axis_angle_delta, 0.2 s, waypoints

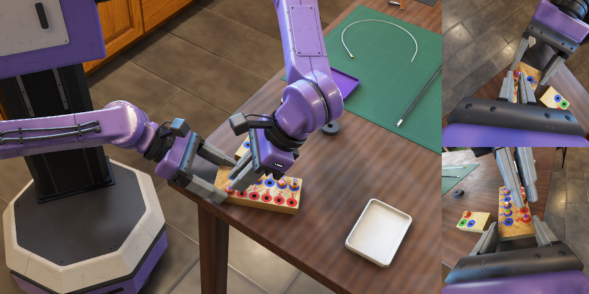R 469 309 822, 46 74 -49, 85 -53 0, 69. L 508 325 863, -13 -48 -87, -96 27 0, 13. Camera 1019 105 1564, -63 23 -74, 33 94 1

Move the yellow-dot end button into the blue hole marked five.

right position: 0.0 0.0 -0.1; rotation: -0.66 0.75 0.01 0.8; gripper: 8.1
left position: -1.8 0.0 1.2; rotation: -0.34 0.91 -0.23 0.2; gripper: 0.0
